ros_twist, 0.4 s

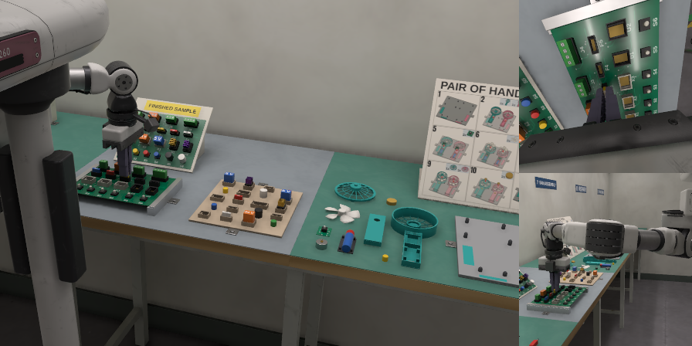R 698 25 850, 1 1 -100, -100 4 -1, 4. Camera -449 -550 1427, 89 19 -41, 23 -97 5

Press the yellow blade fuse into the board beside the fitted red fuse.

twist: {linear: {x: -0.001, y: 0.000, z: -0.015}, angular: {x: 0.00, y: 0.00, z: 0.00}}
gripper: {position: 0.000}
